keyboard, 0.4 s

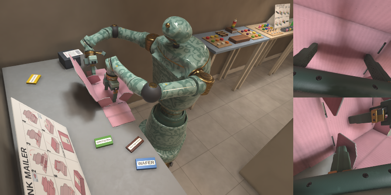R -236 722 947, 27 75 -61, 39 -66 -64, 0. L -121 761 839, -7 100 -4, 51 0 -86, 110. Base. Camera 1636, 9 67 74, 99 -13 0

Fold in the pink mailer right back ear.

R> d2 f10 s45 k5 j8
